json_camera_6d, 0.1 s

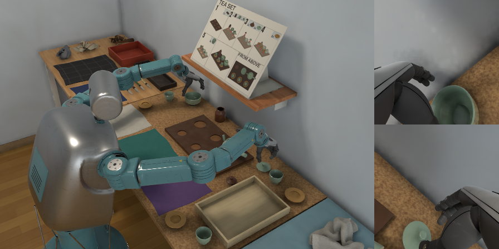R 342 146 1568, -1 81 59, 85 -30 43, 54, tips 15 18 124, 21 99 126, 4 75 125. L 34 -185 1984, -2 81 59, -81 34 -48, 96, tips 15 19 119, 21 -112 121, 4 -113 122. Base. Camera 1098, 1 -81 -59
{"right": {"position": [0.342, 0.146, 1.568], "rotation": [-0.527, -0.501, 0.686, 0.850, -0.303, 0.432], "gripper": 0.054, "thumb": [0.015, 0.018, 0.124], "index": [0.021, 0.099, 0.126], "middle": [0.004, 0.075, 0.125]}, "left": {"position": [0.034, -0.185, 1.984], "rotation": [0.588, 0.486, -0.647, -0.809, 0.337, -0.482], "gripper": 0.096, "thumb": [0.015, 0.019, 0.119], "index": [0.021, -0.112, 0.121], "middle": [0.004, -0.113, 0.122]}, "base": [0.000, 0.000, 0.000]}

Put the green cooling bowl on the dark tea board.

{"right": {"position": [0.342, 0.145, 1.568], "rotation": [-0.527, -0.502, 0.686, 0.850, -0.303, 0.431], "gripper": 0.050, "thumb": [0.016, 0.019, 0.124], "index": [0.021, 0.093, 0.125], "middle": [0.004, 0.076, 0.125]}, "left": {"position": [0.034, -0.185, 1.984], "rotation": [0.588, 0.486, -0.646, -0.808, 0.337, -0.482], "gripper": 0.096, "thumb": [0.015, 0.019, 0.119], "index": [0.021, -0.112, 0.121], "middle": [0.004, -0.113, 0.122]}, "base": [0.000, 0.000, 0.000]}
